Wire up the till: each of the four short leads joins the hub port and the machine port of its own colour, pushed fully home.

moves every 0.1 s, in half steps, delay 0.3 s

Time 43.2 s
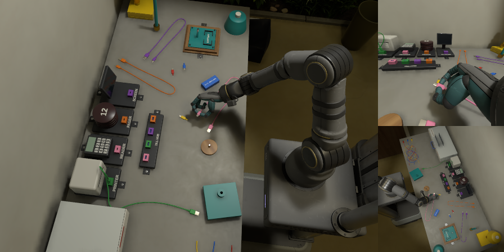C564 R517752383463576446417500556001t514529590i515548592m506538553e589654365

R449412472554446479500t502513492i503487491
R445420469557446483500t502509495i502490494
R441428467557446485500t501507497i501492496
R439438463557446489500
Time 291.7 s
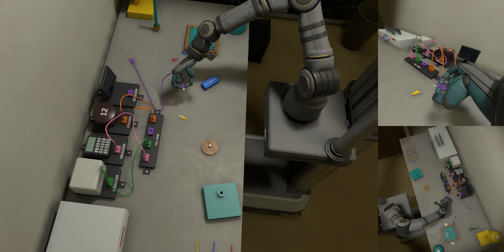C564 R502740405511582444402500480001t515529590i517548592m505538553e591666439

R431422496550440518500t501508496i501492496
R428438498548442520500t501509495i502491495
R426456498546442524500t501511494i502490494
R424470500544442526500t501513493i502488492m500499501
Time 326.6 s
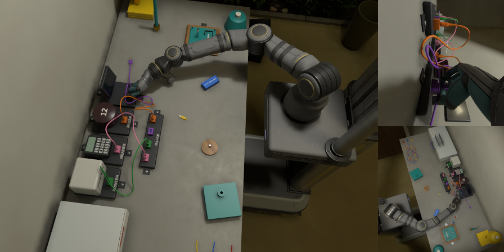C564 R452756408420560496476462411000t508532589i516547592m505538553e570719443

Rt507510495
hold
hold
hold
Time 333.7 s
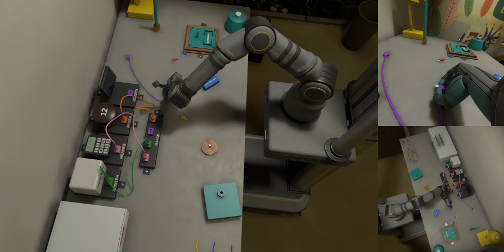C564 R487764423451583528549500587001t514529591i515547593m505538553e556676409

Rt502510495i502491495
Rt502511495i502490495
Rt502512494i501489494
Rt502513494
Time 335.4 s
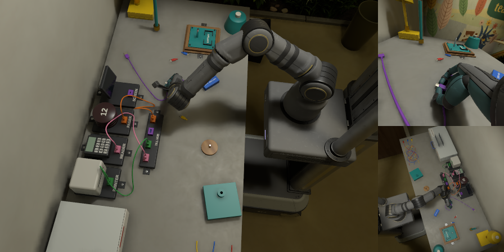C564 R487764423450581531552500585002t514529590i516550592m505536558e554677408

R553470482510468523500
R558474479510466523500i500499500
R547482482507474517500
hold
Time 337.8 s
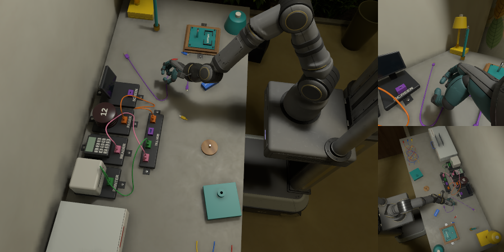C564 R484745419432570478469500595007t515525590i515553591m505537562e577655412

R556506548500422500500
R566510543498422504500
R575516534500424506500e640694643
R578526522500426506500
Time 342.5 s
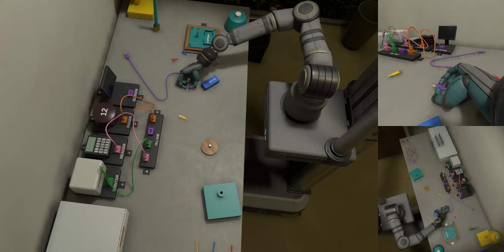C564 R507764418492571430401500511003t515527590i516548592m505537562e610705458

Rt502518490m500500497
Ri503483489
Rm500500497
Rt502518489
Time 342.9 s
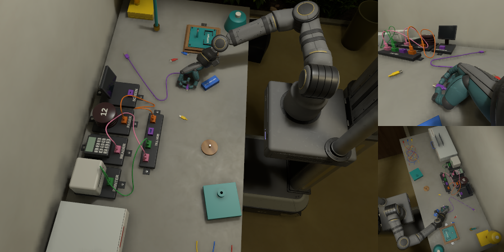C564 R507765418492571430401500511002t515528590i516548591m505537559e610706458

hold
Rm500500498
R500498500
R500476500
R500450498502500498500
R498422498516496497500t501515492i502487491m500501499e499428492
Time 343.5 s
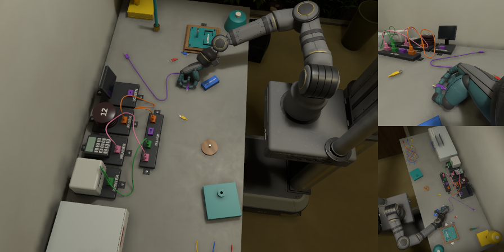C564 R507765418492571430401500511002t515528590i516548591m505537554e610706458

R498410494532490497500t500510495i501491494e486396481
R495410490550484496500i501491495e477370468
R495418486562478497500t501511494i502490494e470354450
R495426484570476498500t502513493i503488492e467352435
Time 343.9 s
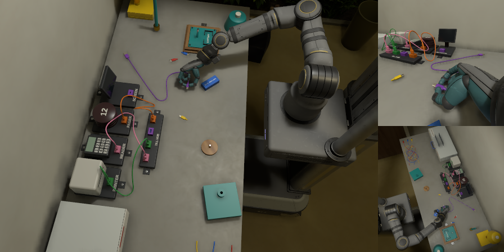C564 R507759418493572431401500510002t515528590i516548592m505537553e610701458

R495434484574476500500t501509496i502491495e467358418
R495440484574476502500i502492495e472370408
R495444484577476504500e478382398
R497448484577476504500
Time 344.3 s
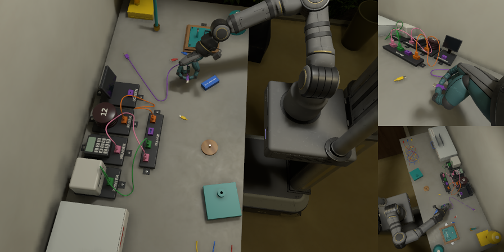C564 R507746418500589455400500501002t515528590i515548592m505538552e606680452

R497450482577476506500
R497456482575476508500
R495458482575476510500
R495462482575476512500
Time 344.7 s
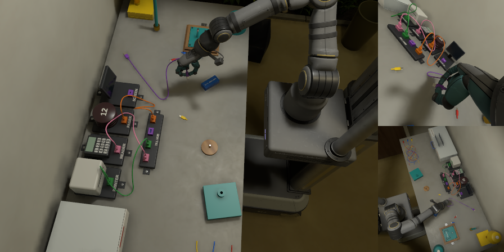C564 R506738417502600493401501488002t515529590i517548592m505538552e602661437

R495460484573476514500
R493456483567470515500
R491452483559466513500
R487452483543462509500
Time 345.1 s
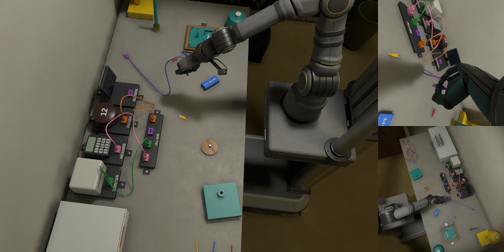C564 R505731415495594533403504477002t515529590i517548592m505538552e601648415

R481456486524462502500
R479460488512462497500
R475464490505460494500
R467470487505454492500
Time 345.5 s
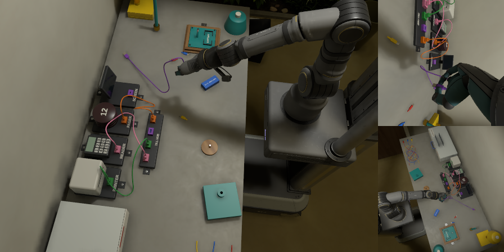C564 R504724413481578560408507462002t515529590i517548592m505538552e602643390

R456472484507448491500
R442480481507440491500
R424490480509430491500t501509495i500491494
R406506482509424493500t502511494i501489493
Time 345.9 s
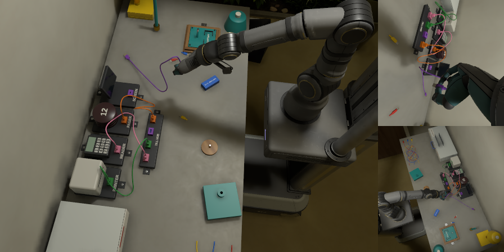C564 R500718411471575559418512444002t515529590i517548592m505538552e603643392

R388526485509422493500t502513493i503488492
R377550492510426495500t502515492i503486491
R369578497508430497500t502517490i504485489
R372604505508438499500t502518489i504483488
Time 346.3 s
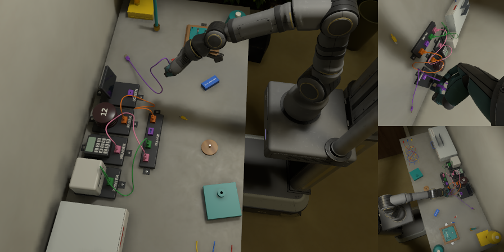C564 R489716408456575550442519421002t515528590i515548592m505538552e595645400

R380622508506446500500
R397624511504460502500
R416610509
R438588507
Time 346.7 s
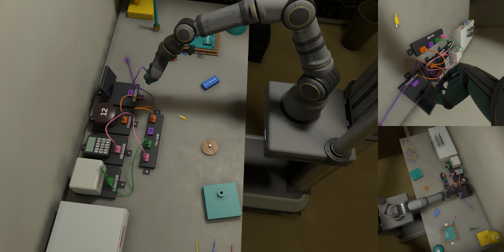C564 R469725406442574533476524406002t516529590i515548592m505538552e575658416

R460568505
R476548504
R488528503t501515492i503486491
R496512500500500500500t500511494i502490494m500500499
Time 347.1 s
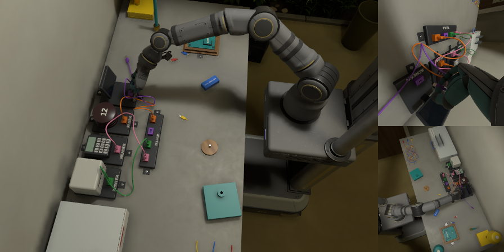C564 R455743407437574524492525403002t516529590i515548592m505538552e559678420

Rt500508496i501492496
hold
R500500500i502492495m500500501
hold
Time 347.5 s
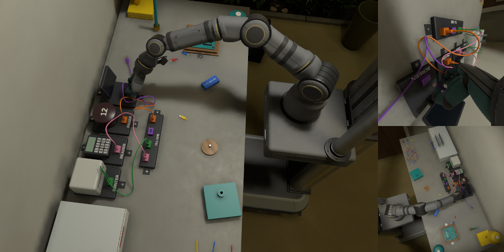C564 R452749407436573524493525404002t516529591i515548592m505538552e556683420

hold
hold
hold
hold
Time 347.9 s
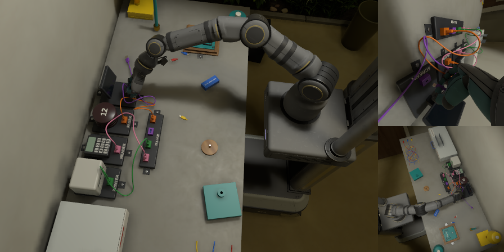C564 R452749407437573524493525404002t515528590i516548592m505538552e556683420

hold
hold
hold
hold
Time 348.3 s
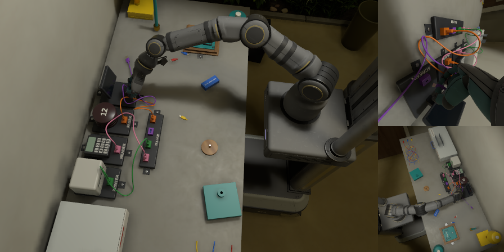C564 R452749407437573524493525404002t515529590i517548592m505538553e556683420

hold
hold
hold
hold
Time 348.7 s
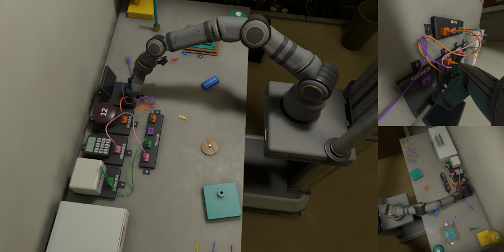C564 R452749407437573524493525404002t515529590i517548592m505538553e556683420

hold
hold
hold
hold
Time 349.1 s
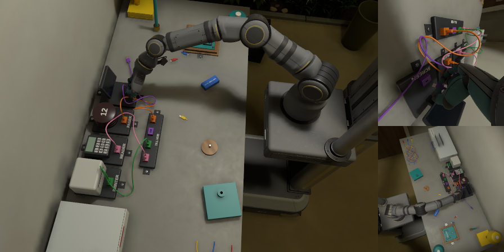C564 R452749407437573524493525404002t515529590i517548592m505538553e556683420

hold
hold
hold
hold
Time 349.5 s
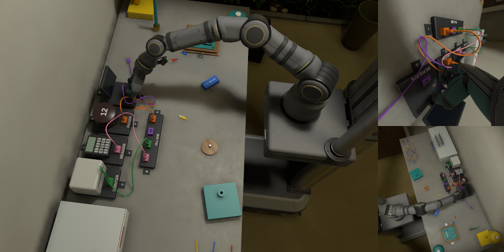C564 R452749407437573524493525404002t515529590i517548592m505538553e556683420

hold
R500506502498500494500
R500514500493500489500
R498520500491502485500
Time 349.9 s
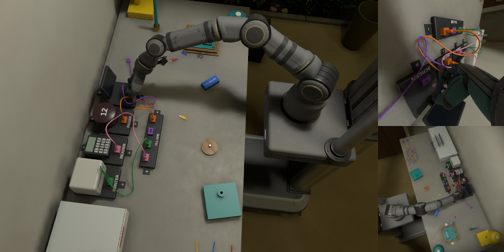C564 R452749407437573524493525404002t515529590i517548592m505538553e556683420

R498522500491502485500
R500516500493502489500
hold
hold
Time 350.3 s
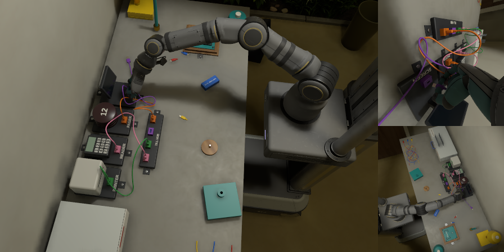C564 R452751407440577522494523403002t515529590i517548592m505538553e554686419

hold
hold
hold
hold
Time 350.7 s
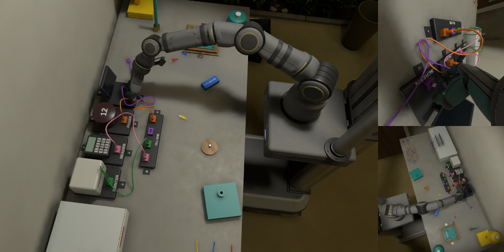C564 R452753407444580520494521402002t515529590i517548592m505538553e553689418

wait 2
R500502500498500500500
R500504500498502500500
R500506502
hold
R498504502
R498502500
R498502500500498502500
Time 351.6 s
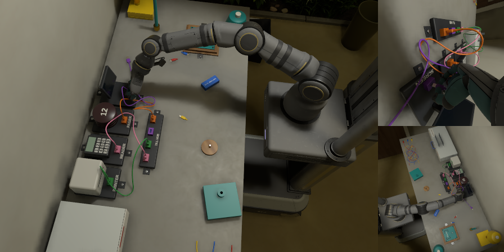C564 R452753407444580520493520402002t515529590i517548592m505538553e553690418

R500500500500498506500
R502500500501498516500
R504500498502498524500
R506502498500498526500
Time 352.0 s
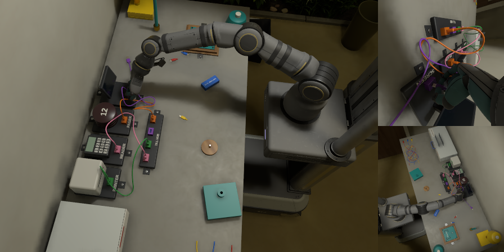C564 R451754407444580520493520402002t515529590i517548592m505538553e553690418

R506500498496498524500
R506502502484498521500
R504502504470500521500t501510495i501490494
R505504508456500524500
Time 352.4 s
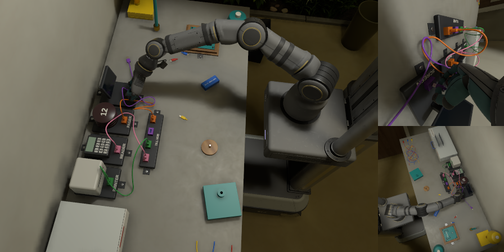C564 R451754407436574520492520402002t515529590i517548592m505538553e555687422

R505504512452500526500t502512494i501488493
R505502510462500521500t502514493i500487492
Rt503516492i501485491
Rt504517491i503483489
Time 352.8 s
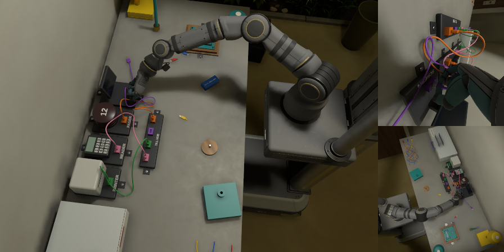C564 R452754407428568511491507401002t514529590i518548592m505538553e559691430

Rt504519489i503482487
hold
Rt504520488
hold
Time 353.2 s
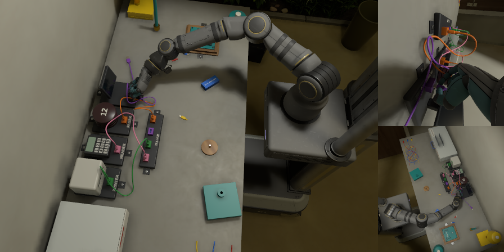C564 R453754408422562501491490401002t513529590i516548592m505538553e563699437

hold
hold
R500502502
hold
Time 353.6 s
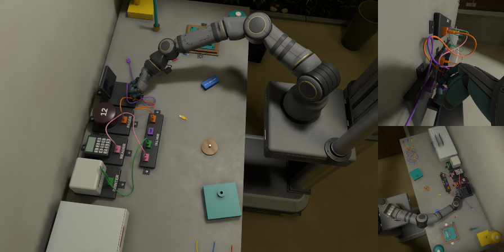C564 R453754408422562500491489401002t513529590i516548592m505538553e563699437

R502502502
hold
hold
hold
hold
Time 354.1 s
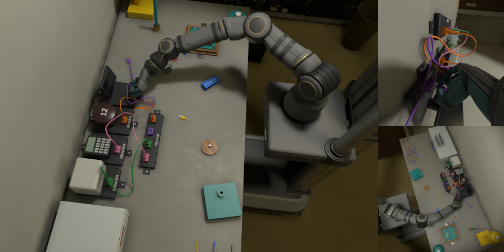C564 R453754408422562500491489401002t513529590i516548592m505538553e563699437

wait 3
R500502502498500500500
R500502502496500500500
R500502500494500500500
R500502500492500501500
hold
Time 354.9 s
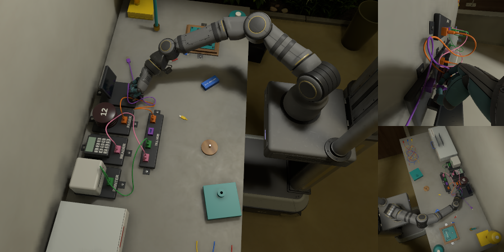C564 R453754408422562500491489401002t513529591i516548592m505538553e563699438

hold
hold
hold
hold
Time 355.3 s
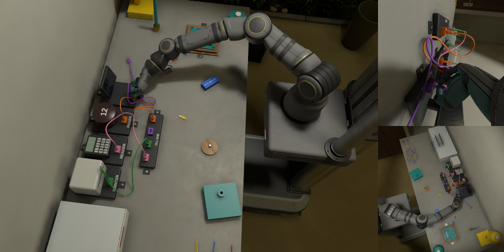C564 R453754408421562498491485401001t512529590i516548592m505538553e564700438

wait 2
R500500500
R498498500
hold
R498496498
Rt504516491i503484489
Rt504512494i502488493m500500499
Rt503510495i501490494
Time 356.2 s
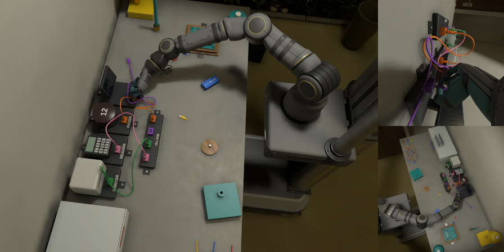C564 R453754408422562498491485402001t512529591i516548592m505538553e564700438

hold
hold
hold
hold
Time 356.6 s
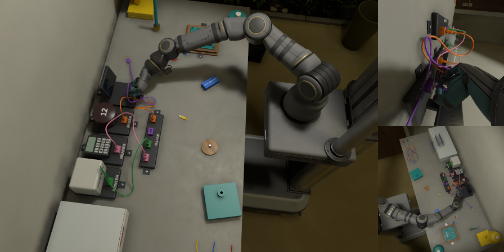C564 R453753407421562498491485401002t514529591i515548593m505538552e564700438

R500498500t502509496i502491495m500500501
R500498500502500498500t502508497i502492496
R500498498509498489500t501507497i501493496
R498498498518498480500
R498498498524496472500t501506497
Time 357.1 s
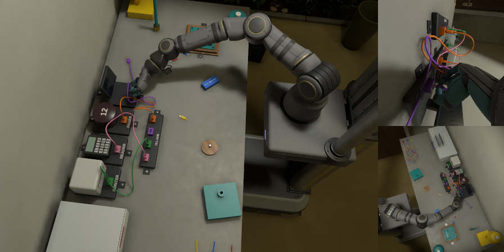C564 R452753407421562498491485402002t514529591i516548593m505538552e563700438

R496496498527496468500i501494497
R496496498529496467500
R496496498531496465500
R496496498531496465500t501506498
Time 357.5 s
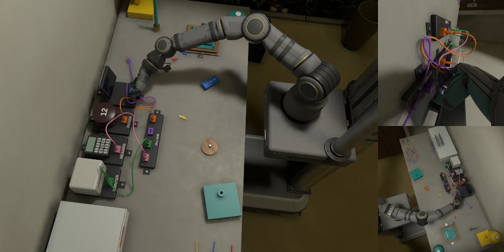C564 R452754407428569502492495400002t514528591i515548592m505538553e561696434

R494496498529496467500m500500501
R496496498522498476500
hold
hold
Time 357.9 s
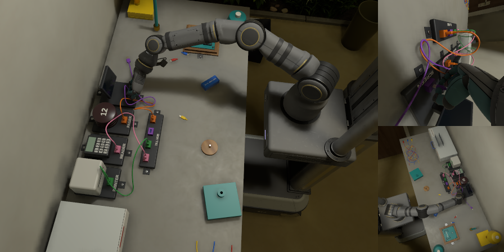C564 R452754407440579511494510401002t514528591i515548593m505538553e555692423

hold
hold
hold
hold
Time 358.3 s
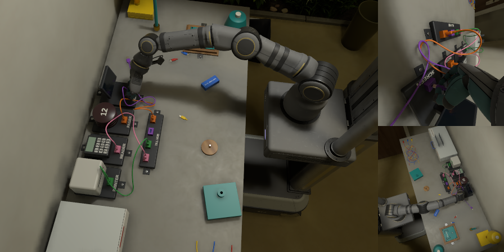C564 R452754407448584518497520402002t514528591i515548593m505538553e551693416

R500500500498502494500
R502500500497504488500
hold
R502498500499502492500
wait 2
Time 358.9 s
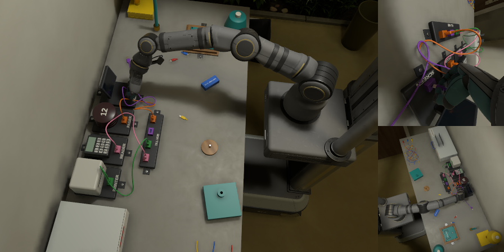C564 R452754407449584518497519402002t514528591i515548593m505538553e550695415

R500500500
R500500500
hold
hold
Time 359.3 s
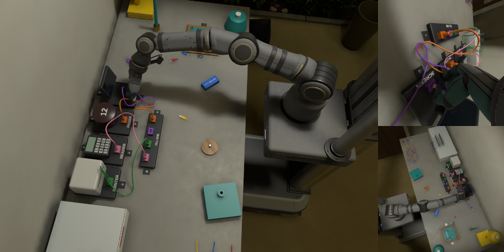C564 R452754407453587518496519402002t514528591i515548593m505538553e549697414

hold
R500500502
R500502502
hold
R500502500
R498502500
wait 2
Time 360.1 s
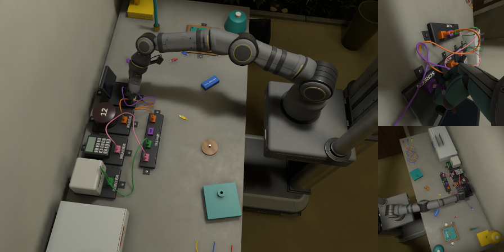C564 R452754407453587518496519402002t514528591i515548593m505538553e549697414

hold
hold
hold
hold
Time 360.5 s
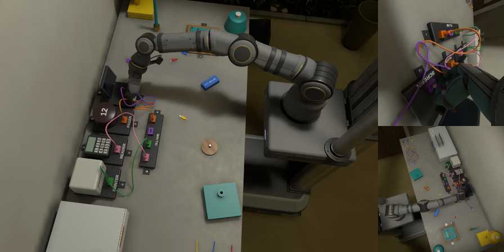C564 R452754407453587518496519402002t514528591i515548593m505538553e549698413

Rt501506497
Rt501507497i501493496
Rt502508496i502492495
Rt502509496i502491495m500500499
Rt502510495
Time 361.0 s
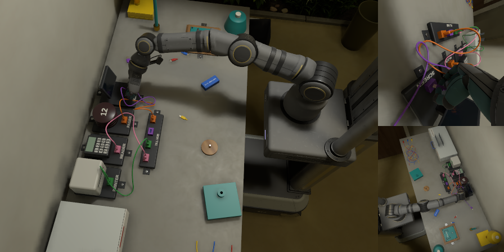C564 R452754407453587518496519402002t514528591i515548593m505538553e549698413

Ri502490494
hold
R500502502
R500502502i495492495
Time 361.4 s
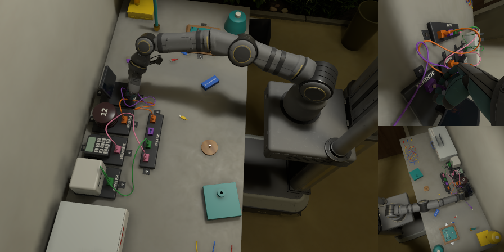C564 R452754407453587518496519402002t514529591i516548592m505538553e549698413

hold
hold
Rt503507497i500493496
Rt502506498i501494497
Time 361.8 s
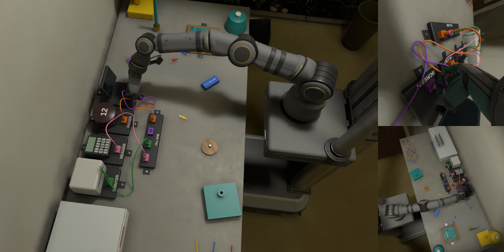C564 R452754407453587518496519402001t512529590i519547592m505538553e549698413

Rm500500501
hold
Rt501506497
R500500500498502504500
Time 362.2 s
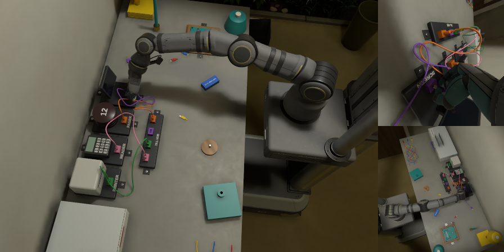C564 R452755407453587518496519402002t514528591i515548593m505538553e549698413

R502500502493504515500
R504498502490508527500
R506498503487510535500
R508496501489510533500
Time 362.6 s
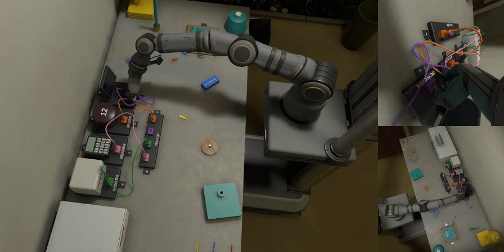C564 R452755407453586518496518402002t514528591i515547593m505538553e549698413

R506496502492506523500
R504496500495504512500
hold
hold
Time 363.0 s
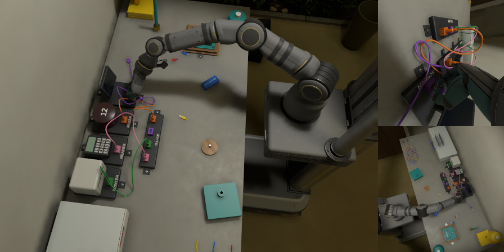C564 R452754407440578516489511401002t514528591i515547593m505538553e555690422

hold
R500500502
hold
hold
hold
